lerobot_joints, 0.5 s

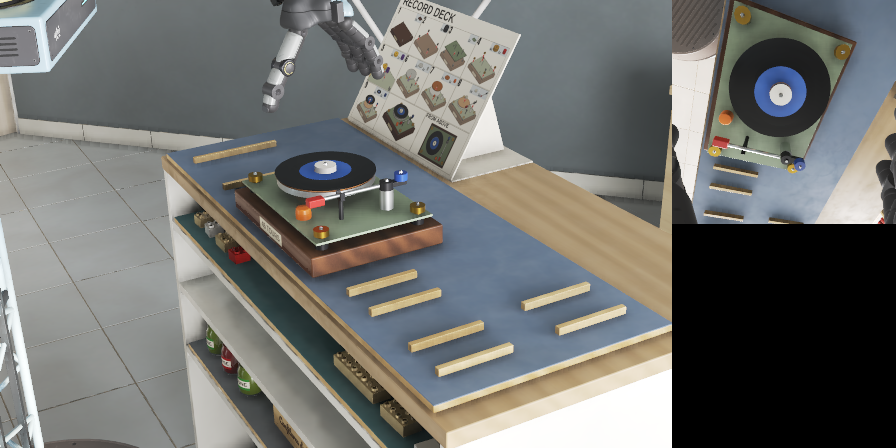R joints 0 33 14 129 -18 17 -12, 550 121 257, 3 5 -100, 75 66 6, 152, tips 0 -106 168, 30 103 170, 0 104 170, -30 103 170. Torso joints 754. Base. Camera 574 -1569 795, 0 91 -42, 100 -1 -4
{"j1.pos": -0.5, "j2.pos": 32.7, "j3.pos": 14.0, "j4.pos": 128.9, "j5.pos": -17.6, "j6.pos": 17.4, "j7.pos": -12.5, "grip.pos": 100, "thumb_x.pos": 0.0, "thumb_y.pos": -106.1, "thumb_z.pos": 167.7, "index_x.pos": 30.3, "index_y.pos": 103.0, "index_z.pos": 169.9, "middle_x.pos": 0.0, "middle_y.pos": 103.8, "middle_z.pos": 170.3, "ring_x.pos": -30.3, "ring_y.pos": 103.2, "ring_z.pos": 169.9, "t1.pos": 753.6, "forward.pos": 0.0, "left.pos": 0.0, "turn_left.pos": 0.0}

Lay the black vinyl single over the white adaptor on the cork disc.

{"j1.pos": 1.0, "j2.pos": 31.0, "j3.pos": 15.6, "j4.pos": 128.8, "j5.pos": -16.6, "j6.pos": 19.7, "j7.pos": -13.4, "grip.pos": 100, "thumb_x.pos": 0.0, "thumb_y.pos": -105.9, "thumb_z.pos": 167.5, "index_x.pos": 30.3, "index_y.pos": 103.2, "index_z.pos": 170.2, "middle_x.pos": 0.0, "middle_y.pos": 103.4, "middle_z.pos": 170.5, "ring_x.pos": -30.3, "ring_y.pos": 103.3, "ring_z.pos": 170.1, "t1.pos": 753.5, "forward.pos": 0.0, "left.pos": 0.0, "turn_left.pos": 0.0}
